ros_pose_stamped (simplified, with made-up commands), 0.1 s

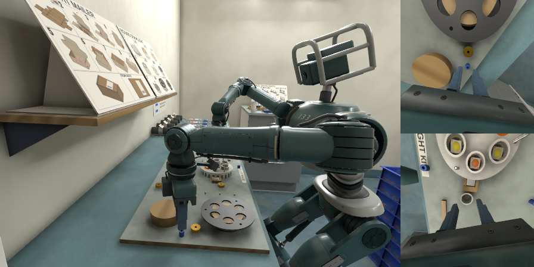R 422 -121 58, 0 -1 -100, 94 35 0, 42. L 519 388 57, 0 1 -100, -31 95 1, 23. Base. Camera 455 828 392, 5 -97 -25, -100 -6 3
right_pose: {position: {x: 0.4222, y: -0.1210, z: 0.0581}, orientation: {x: 0.570, y: 0.821, z: -0.001, w: 0.003}}
right_gripper: {position: 0.0419}
left_pose: {position: {x: 0.5187, y: 0.3876, z: 0.0568}, orientation: {x: 0.158, y: -0.987, z: -0.004, w: 0.000}}
left_gripper: {position: 0.0231}
base: {forward: 0.0000, left: 0.0000, turn_left: 0.000}

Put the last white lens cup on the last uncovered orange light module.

right_pose: {position: {x: 0.4218, y: -0.1205, z: 0.0537}, orientation: {x: 0.569, y: 0.822, z: -0.001, w: 0.003}}
base: {forward: -0.0001, left: -0.0001, turn_left: 0.000}
